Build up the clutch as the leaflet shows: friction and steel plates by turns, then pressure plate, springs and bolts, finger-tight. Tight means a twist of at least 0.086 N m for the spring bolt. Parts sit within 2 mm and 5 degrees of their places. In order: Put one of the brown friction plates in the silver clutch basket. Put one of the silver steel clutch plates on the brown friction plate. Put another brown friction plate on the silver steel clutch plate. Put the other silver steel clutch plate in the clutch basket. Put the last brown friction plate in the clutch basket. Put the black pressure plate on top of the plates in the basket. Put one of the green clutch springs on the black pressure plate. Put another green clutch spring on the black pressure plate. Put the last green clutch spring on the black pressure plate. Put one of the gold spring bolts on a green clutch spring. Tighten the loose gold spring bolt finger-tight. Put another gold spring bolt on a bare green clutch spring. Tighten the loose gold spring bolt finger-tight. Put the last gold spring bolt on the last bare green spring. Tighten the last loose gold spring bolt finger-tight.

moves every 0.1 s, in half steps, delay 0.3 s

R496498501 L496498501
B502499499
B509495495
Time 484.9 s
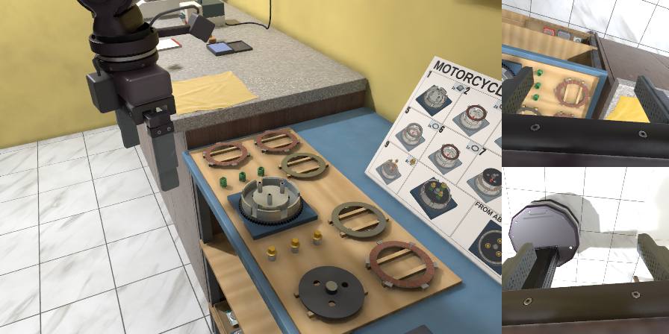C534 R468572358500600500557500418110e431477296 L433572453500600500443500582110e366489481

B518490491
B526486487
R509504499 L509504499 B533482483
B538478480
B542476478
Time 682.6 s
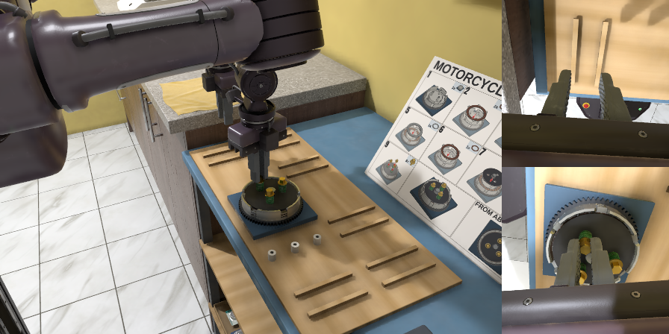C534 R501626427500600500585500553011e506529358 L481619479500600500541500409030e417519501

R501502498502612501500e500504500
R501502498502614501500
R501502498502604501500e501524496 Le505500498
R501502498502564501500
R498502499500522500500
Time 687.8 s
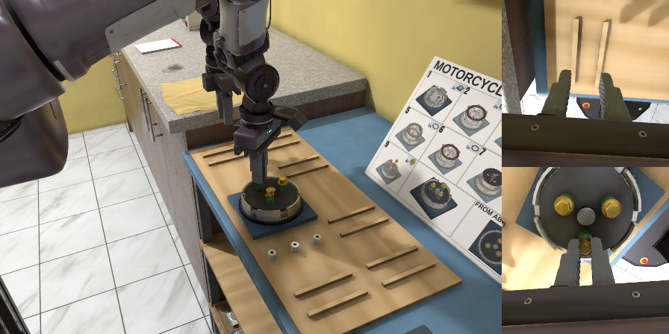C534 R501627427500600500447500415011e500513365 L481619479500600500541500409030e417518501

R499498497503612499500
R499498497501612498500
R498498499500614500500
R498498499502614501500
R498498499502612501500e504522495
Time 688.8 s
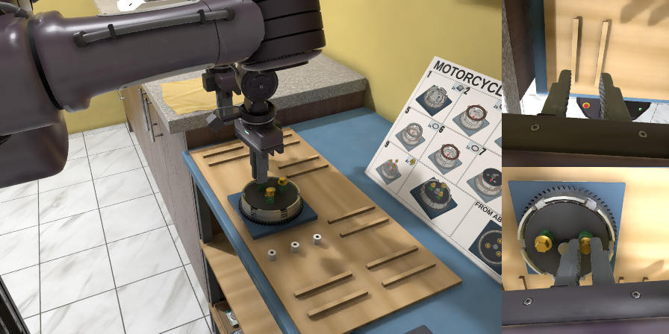C534 R501627427500600500460500592011e506529358 L481619479500600500541500409030e417518501

R498498499503614499500e500504500
R498498499502614501500e499500502
R498498499502614501500e499502502
R498498499502612501500e499498502
R498498499502612501500e499498502
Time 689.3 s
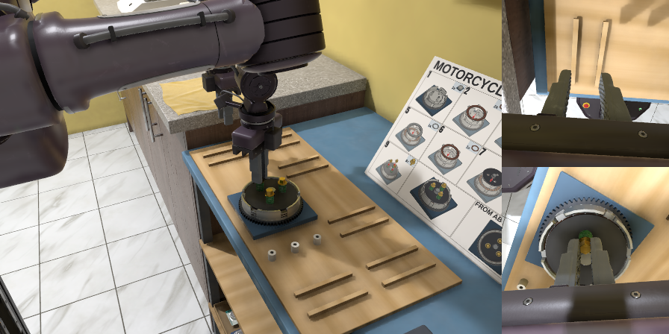C534 R501627427500600500562500578011e506530358 L481619479500600500541500409030e417518501

R498498499502614501500e500502500
R498498499502614501500e500504500
R498498499502614501500e500504500
R498498499503606499500
R498498499503564499500
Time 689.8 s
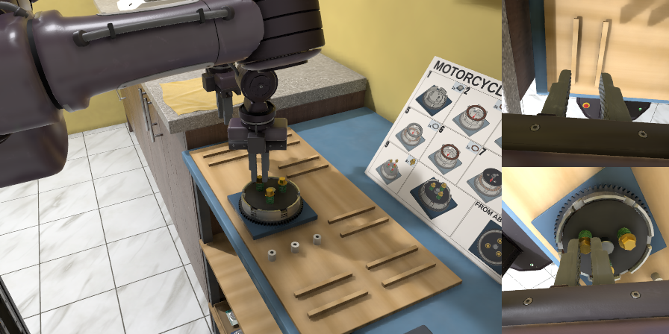C534 R501627427500600500598500481011e506529358 L481619479500600500541500409030e417519501

R498498499502522501500
hold
hold
R498498499500498500510
R498498499500498500509
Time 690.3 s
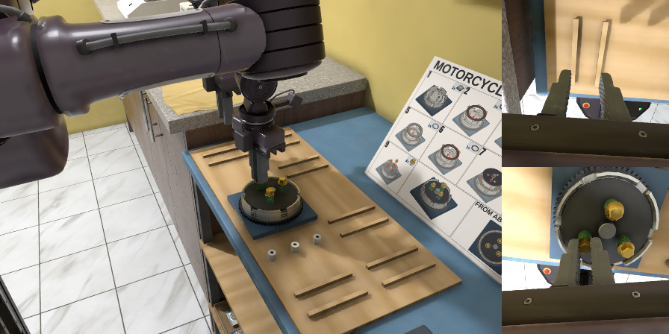C534 R501627427500600500560500420011e506532358 L481619479500600500541500409030e417519501

hold
hold
hold
hold
R499500496500492500500
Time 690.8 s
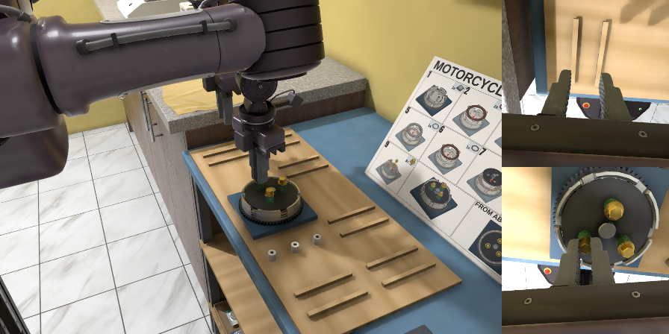C534 R501627427500600500560500420012e506532358 L481619479500600500541500409030e417519501

R499500496500452500500
R499498496500408500500e494472511
R499498497500390500500
R499498497500388500500
R499498497500386500500e491468514
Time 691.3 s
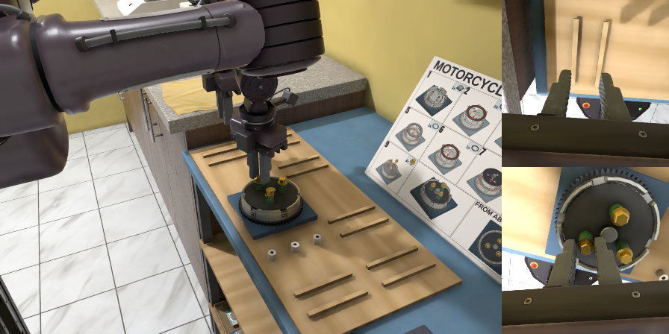C534 R501627427500600500572500431020e506531358 L481619479500600500541500409030e417519501

R499498497500386500500
R499498497500388500500
R498500495500386500500e485470518
R499498497500386500500
R499498497500386500500
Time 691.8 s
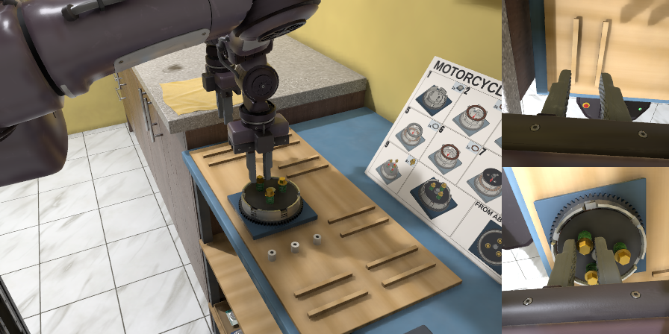C534 R501627427500600500591500541020e504521361 L481619479500600500541500409030e417518501

R499498497500386500500
R499498496500388500500e490486511
R499498496500388500500e499500504
R499498497500386500500e502506501
R499498497500386500500e502506501
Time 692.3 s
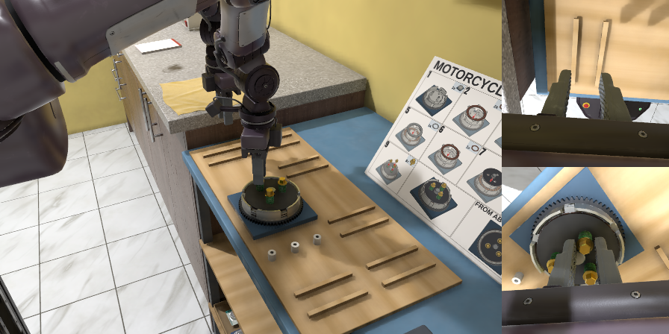C534 R501627427500600500505500600020e500513365 L481619479500600500541500409030e417518501

R499500497500388500500e502508501
R499500497500388500500e499502502
R499498497500386500500e497498503
R499498497500386500500e499502502
R499498497500386500500e499502504
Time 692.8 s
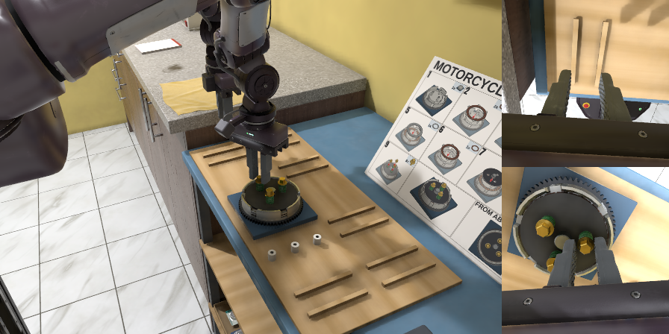C534 R501627427500600500414500551020e500513365 L481619479500600500541500409030e417518501

R499498497500388500500e499502504
R499498497500386500500e499502504
R499498497500386500500e499502502
R499498497500394500500e502508501
R499500497500436500500
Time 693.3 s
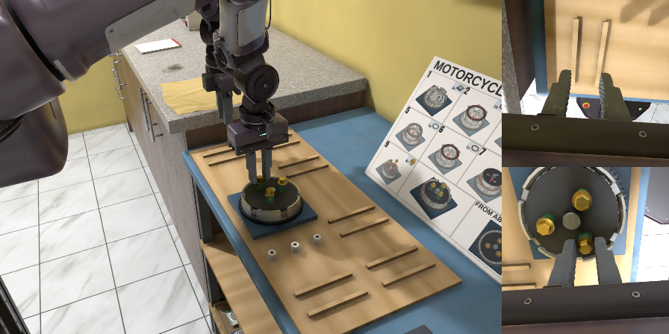C534 R501627427500600500410500457020e499512365 L481619479500600500541500409030e417518501

R499500497500478500500
R499498497
hold
R499498497500502500480
hold
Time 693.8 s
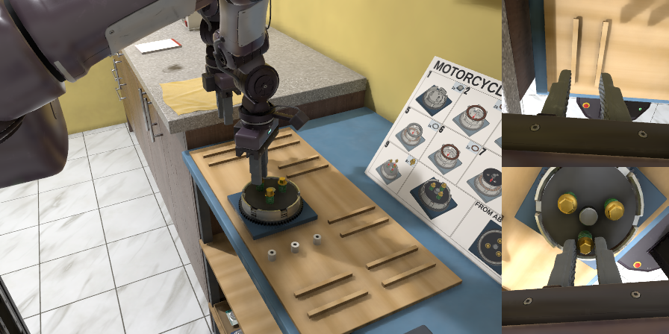C534 R501627427500600500462500408020e499512365 L481619479500600500541500409030e417518501

hold
hold
hold
hold
R499498497500508500500
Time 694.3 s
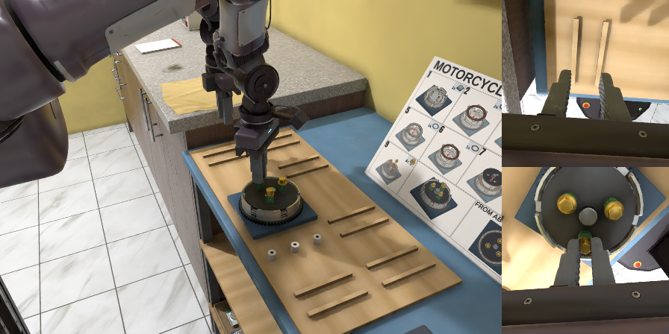C534 R501627427500600500461500408011e499512365 L481619479500600500541500409030e417518501

R499498497502548501500
R499498497502590501500
R499498497500610500500
R499498497500614500500
R499498497502614501500
R499498497502614501500
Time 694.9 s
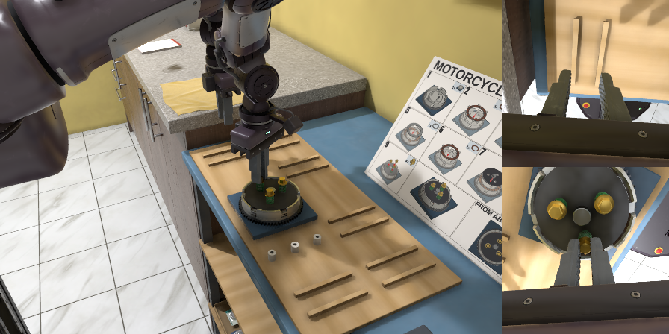C534 R501627427500600500431500428011e501515363 L481619480500600499541500409030e417518501

R499498497500612500500
R499498497500612500500
R499498497501614498500
R499498497501614498500e503514497
R499498497502614501500e500506500
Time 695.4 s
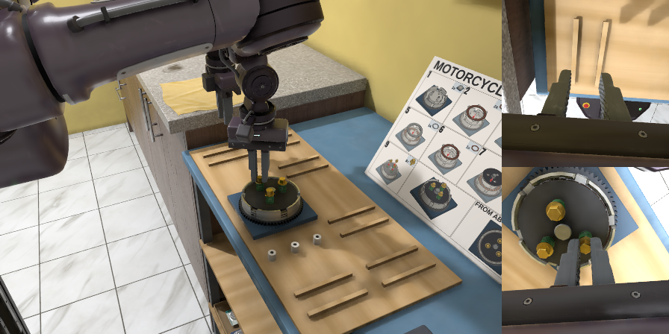C534 R501627427500600500402500517011e505526359 L481619479500600500541500409030e417518501

R499498497502612501500e499498502
R499498497500614500500e498498506
R498498499500614500500e498502506
R498498499500612500500e499504504
R498498499500614500500e499508504
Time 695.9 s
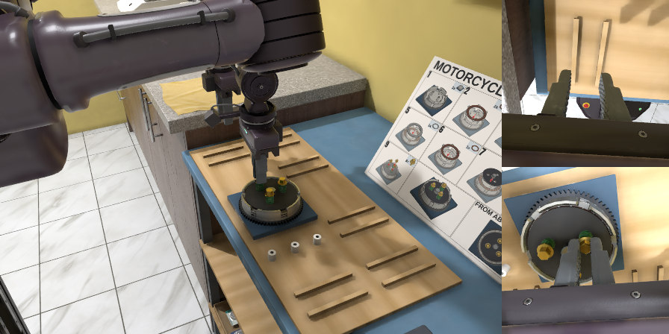C534 R501627427500600500480500598011e506529358 L481619479500600500541500409030e417518501

R498498499502614501500e500504500
R498498499502614501500e499498502
R498498499500614500500e498498506
R498498499500612500500e499500504
R498498499500614500500e499504504
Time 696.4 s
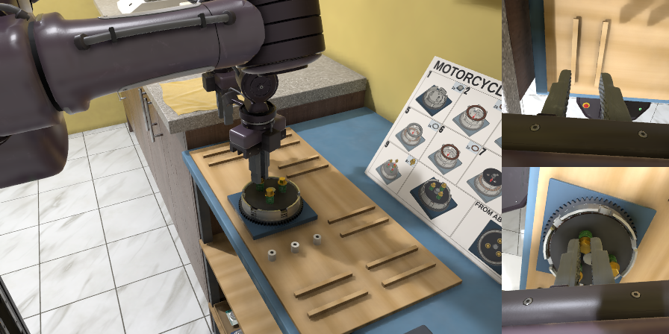C534 R501627426500600500578500563011e506530358 L481619479500600500541500409030e417518501

R498498499503614499500e500502500
R500498500503614499500e500506500
R500498500502604501500
R500498500502564501500
R500498500502522501500
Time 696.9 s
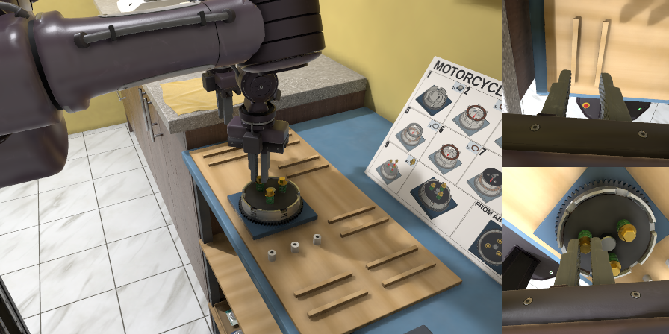C534 R501627426500600500592500460011e506530358 L481619479500600500541500409030e417518501

R500498500500504500500
hold
hold
R500498500503500499510
R500498500503498499509
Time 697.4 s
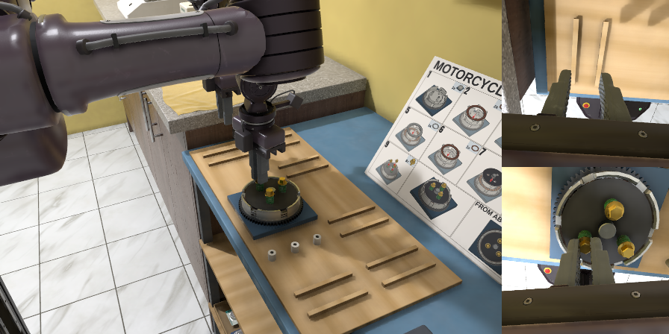C534 R501627426500600500560500420011e506533358 L481619479500600500541500409030e417518501

R500498500500498500500
hold
hold
hold
R498498495500492500500
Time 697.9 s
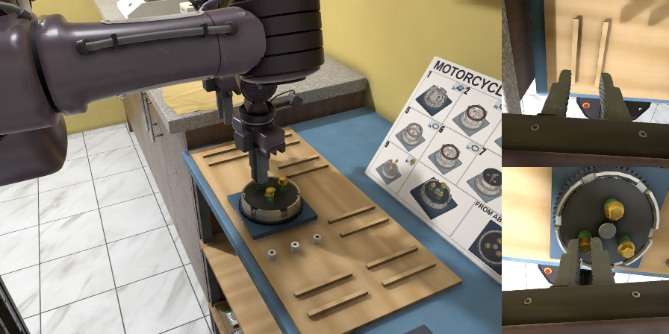C534 R501627426500600500560500420011e506533358 L481619479500600500541500409030e417518501

R498498495500452500500
R499500497500408500500e497476508
R499500497500390500500
R499498497500386500500e491466514
R499498497500386500500
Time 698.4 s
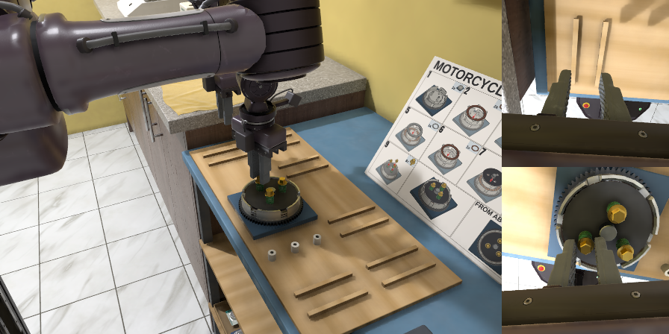C534 R501627427500600500572500431020e506532358 L481619479500600500541500409030e417518501

R499498496500386500500
R499498496500388500500
R499498496500388500500e488468515
R497498497500386500500
R499498497500386500500e482466519
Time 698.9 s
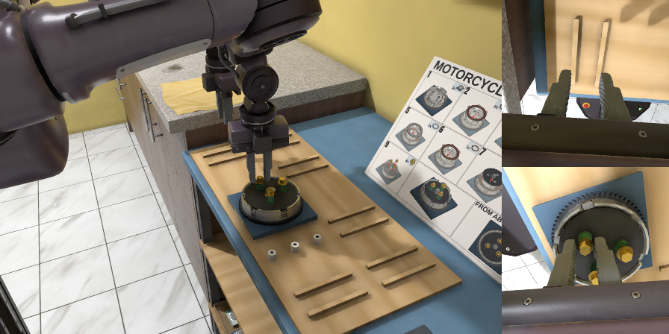C534 R501627427500600500595500532020e504523361 L481619479500600499541500409030e417519501

R499500497500386500500
R499498497500388500500e490484511
R499498497500388500500e497496503
R499498496502388501500e499502502
R499498497500386500500e499502502
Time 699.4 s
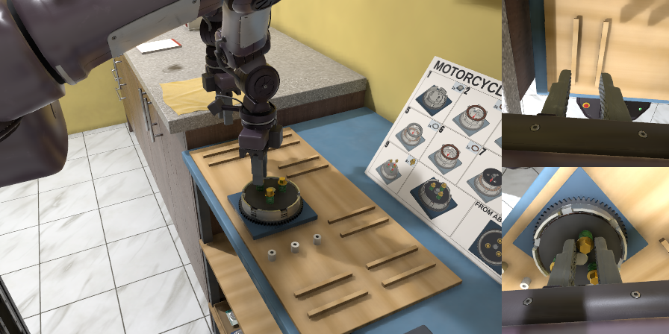C534 R501627427500600500527500596020e500513365 L481619479500600500541500409030e417518501

R499498497500386500500e499502504
R499500497500388500500e499502502
R499500497500386500500e499502502
R499498497500386500500e503506499
R499498497500388500500e502506501
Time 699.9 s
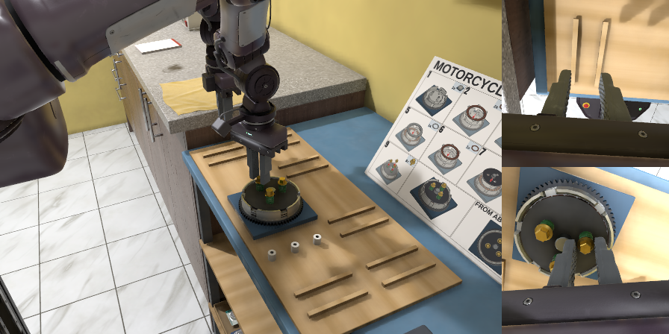C534 R501627427500600500420500560020e499512365 L481619479500600500541500409030e417518501

R499498497500386500500e499502502
R499498497500386500500e499502504
R499498497500388500500e502506501
R499500497500396500500
R499500497500434500500
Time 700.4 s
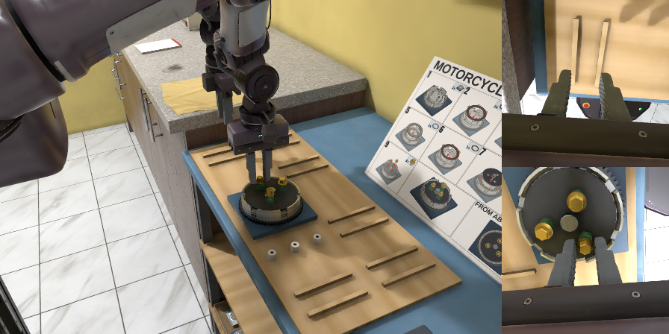C534 R501627427500600500410500457020e499513365 L481619479500600500541500409030e417518501

R499498497500476500500
R499498497
hold
hold
hold
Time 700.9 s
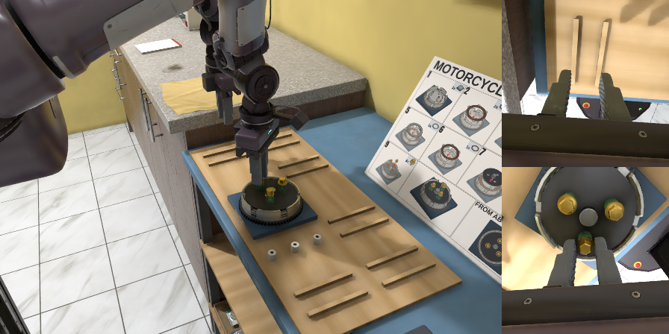C534 R501627427500600500462500408020e498511366 L481619479500600500541500409030e417518501

R499498497500500500480
hold
hold
hold
hold
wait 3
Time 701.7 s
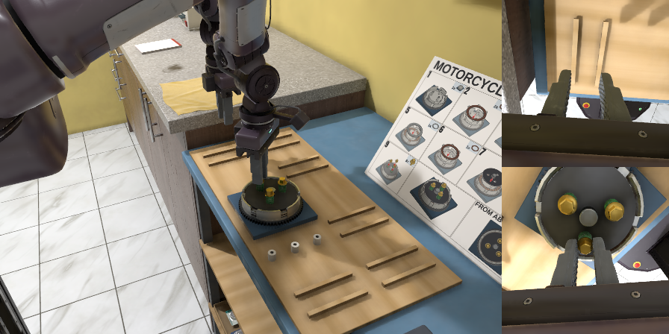C534 R501627427500600500462500408016e498511366 L481619479500600500541500409030e417518501

R499500497500526500500
R499500497502574501500
R499500497502604501500
R499500497502612501500
R498500499500614500500
R498500499500614500500
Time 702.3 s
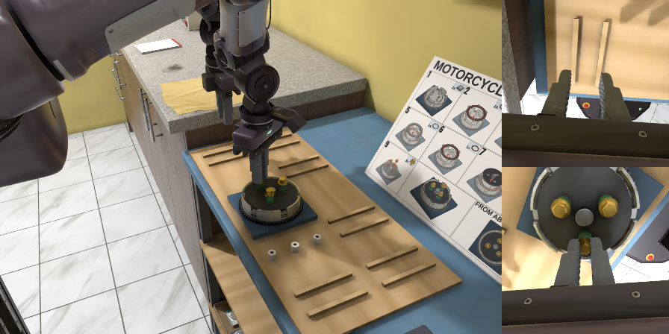C534 R501627427500600500448500415011e500513365 L481619479500600500541500409030e417518501

R498500499502614501500
R498500499503614499500
R498500499503614499500
R498500499502614501500
R500500500502614501500e503518497
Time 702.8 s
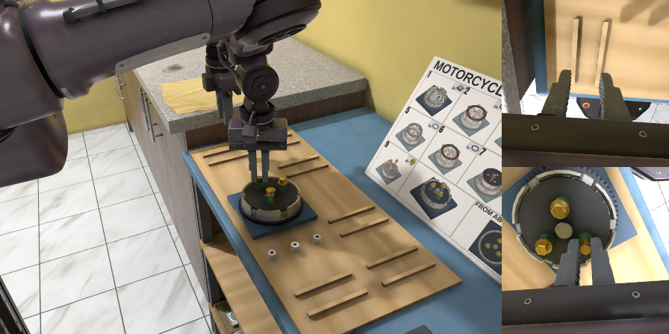C534 R501627427500600499400500506011e504523360 L481619479500600500541500409030e417518501

R500500500502612501500e500510500
R501500498500614500500e499502504
R501500498500614500500e499502504
R501500498500612500500e499500504
R499500497500614500500e499500504
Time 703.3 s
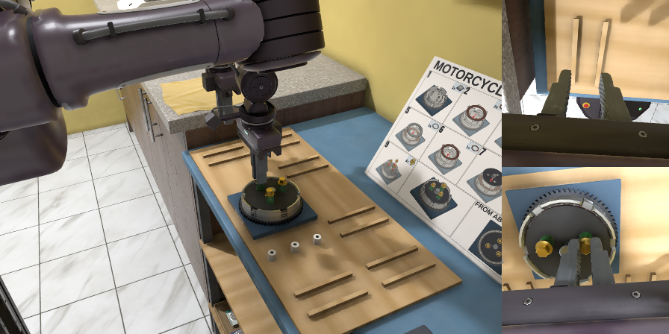C534 R501627427500600500470500595011e506530358 L481619479500600500541500409030e417518501

R499500497501614498500e499502504
R499500497501614498500e499500504
R499500497502614501500e500502500
R499500497502614501500e500502500
R499500497500612500500e498500506
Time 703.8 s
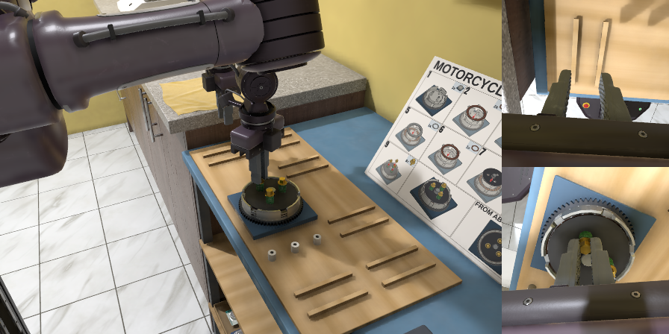C534 R501627427500600500571500571011e506530358 L481619479500600499541500409030e417518501

R499500497500612500500e502506501
R499500497502614501500e500502500
R499500497502614501500
R499498497500588500500e503514499
R499498497500540500500
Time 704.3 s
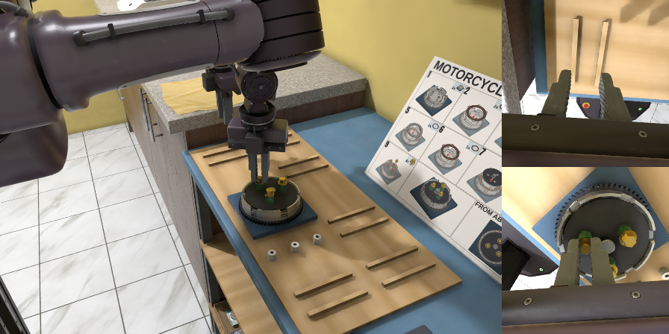C534 R501627427500600500596500470011e506530358 L481619479500600500541500409030e417518501

R499498497500510500500
hold
hold
R499498497500498500510
R499498497500500500509
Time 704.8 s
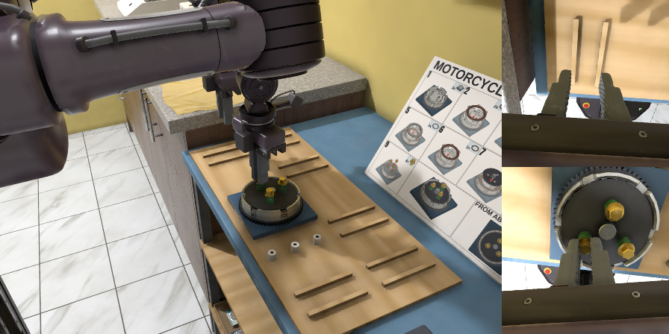C534 R501627427500600500560500420011e506531358 L481619479500600500541500409030e417518501

R499498497500500500500
hold
hold
hold
R499500497500474500500
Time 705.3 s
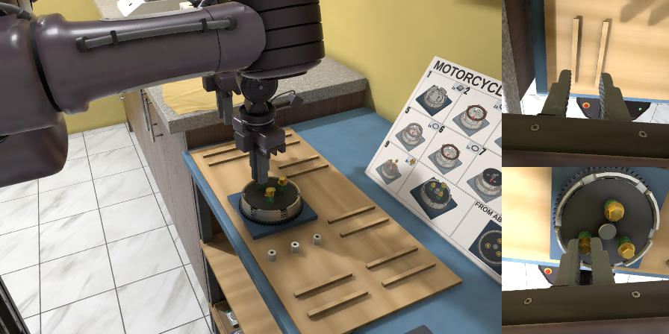C534 R501627427500600500560500420011e506532358 L481619479500600500541500409030e417518501

R499500497500428500500
R499498497500398500500e493472512
R497498497500388500500
R497498497500386500500
R499498496500386500500e488466517
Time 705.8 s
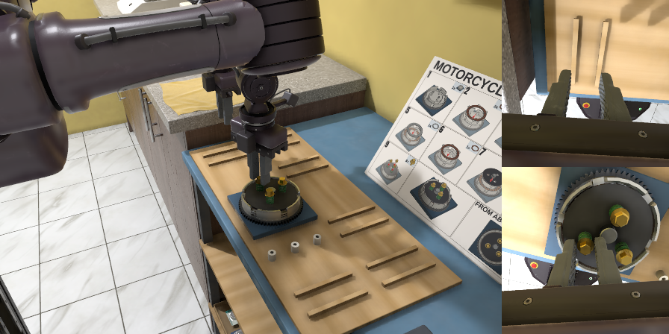C534 R501627427500600500572500431020e506530358 L481619479500600500541500409030e417518501

R499498496500386500500
R499498497500386500500
R499498497500388500500e485468518
R499498497500388500500
R499498497500388500500
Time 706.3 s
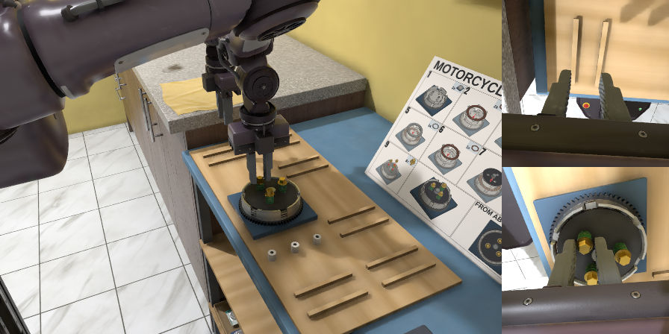C534 R501627427500600500591500542020e503520361 L481619479500600500541500409030e417518501

R499500496500386500500e490488509
R499498496502386501500e499502502
R499498497502386501500e503506499
R499498497501388498500e502506501
R499500497501386498500e499502504
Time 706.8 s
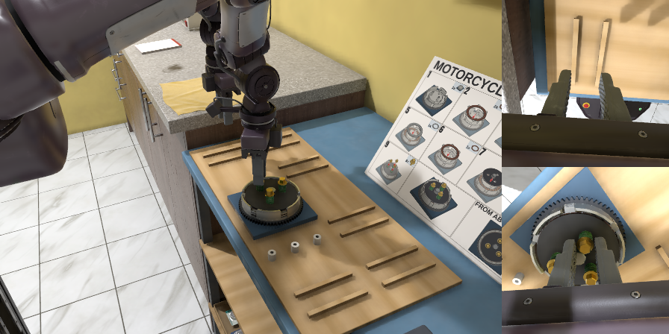C534 R501627427500600499506501600020e499513365 L481619480500600500541500409030e417518501

R499500497500386500500e499502504
R499498497500386500500e499502504
R499498497500388500500e501508503
R499498497500388500500e499502504
R499500497500386500500e498502506
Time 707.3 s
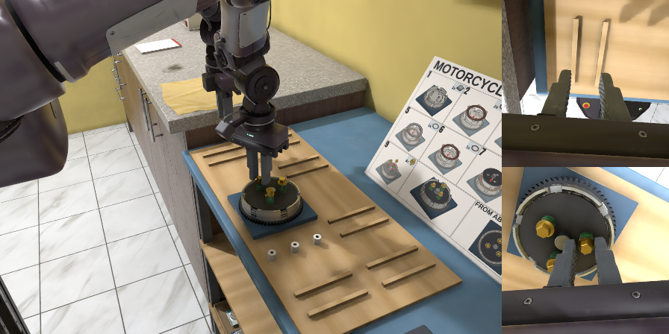C534 R501627427500600500414500551020e500513365 L481619479500600500541500409030e417518501

R499498497500386500500e499502504
R499498497500386500500e499502502
R499498497500388500500e501508503
R499498497500414500500
R499500497500458500500e499502502
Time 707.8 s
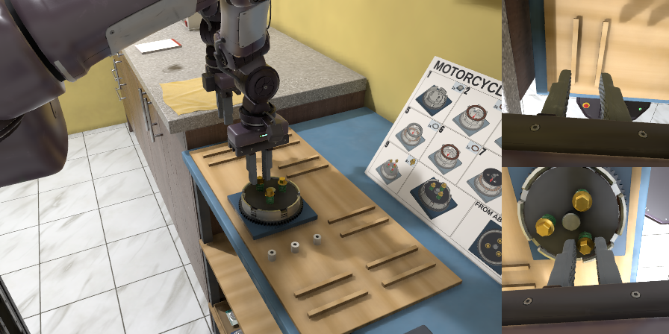C534 R501627427500600500415500447020e499513365 L481619479500600500541500409030e417518501

hold
hold
hold
R499498497500502500480
hold
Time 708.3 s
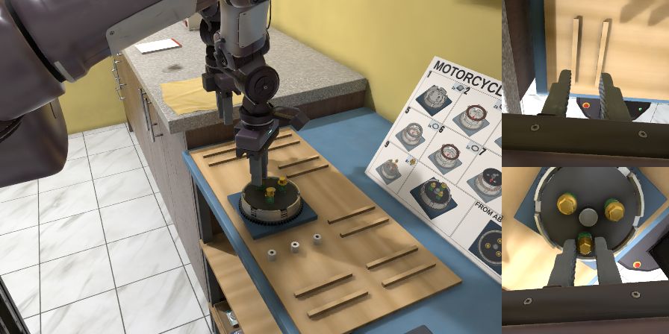C534 R501627427500600500462500408020e499513365 L481619479500600500541500409030e417518501

hold
hold
hold
hold
R499498497500526500500
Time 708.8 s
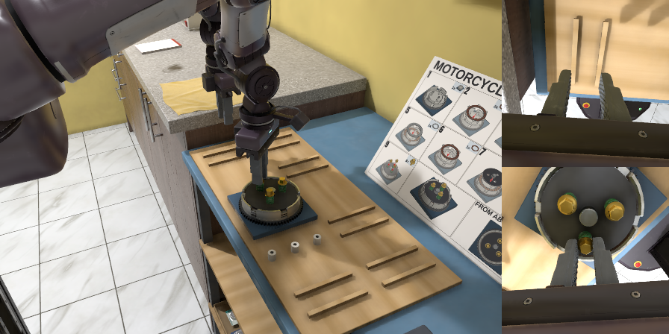C534 R501627427500600500461500408012e499513365 L481619479500600500541500409030e417518501

R499498497500574500500
R499498497502606501500
R499498497503616499500
R499498497500616500500
R499498497500616500500
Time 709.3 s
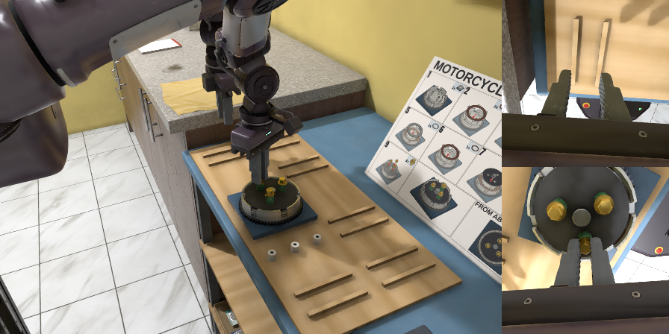C534 R501627427500600500430500429011e501515364 L481619480500600499541500409030e417518501

R499498497500616500500
R499498497502616501500
R498498499503616499500
R498498499500616500500e503520499
R499498497500616500500e499508504
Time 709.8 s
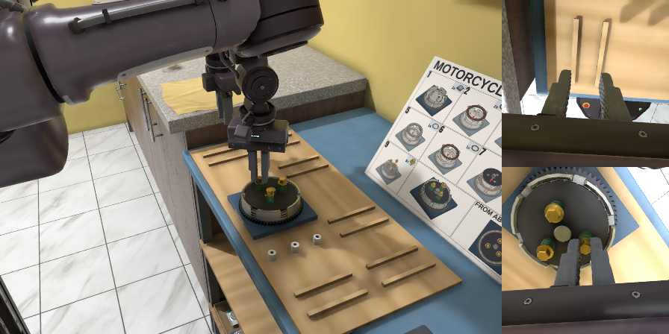C534 R501627427500600500402500521011e505526360 L481619479500600500541500409030e417518501

R499498497500616500500e499498504
R499498497500618500500e499500504
R499498497500618500500e499500504
R499498497500616500500e499500504
R499498497500616500500e499506502
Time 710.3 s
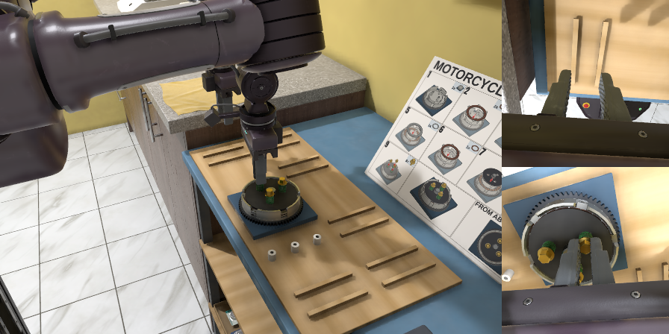C534 R501627427500600500487500599011e506530358 L481619479500600500541500409030e417518501

R499498497501616498500e499500504
R499498497501618498500e499502504
R499498497502618501500e497502501
R499498497502616501500e499498504 Le504506499
R499498497500604500500e499500504
